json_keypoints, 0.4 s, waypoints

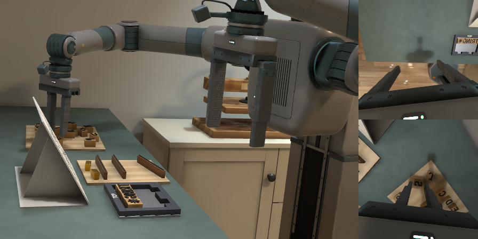R 594 -433 56, 0 0 -100, 49 -87 0, 41. L 528 422 261, 0 0 -100, 0 -100 0, 128. Base. Camera 1073 1214 467, -47 -86 -20, -88 46 9
{"right": {"points": [593.4, -432.2, 176.2, 578.7, -405.8, 56.1, 608.6, -459.2, 56.3]}, "left": {"points": [527.6, 422.4, 381.3, 527.7, 348.1, 261.5, 527.6, 496.1, 261.1]}, "base": [0.0, 0.0, 0.000]}

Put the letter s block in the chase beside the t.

{"right": {"points": [593.4, -431.8, 157.1, 578.5, -405.5, 37.0, 608.8, -458.7, 37.2]}, "left": {"points": [527.7, 422.4, 381.4, 527.8, 347.9, 261.7, 527.6, 495.9, 261.1]}, "base": [0.0, -0.1, -0.001]}
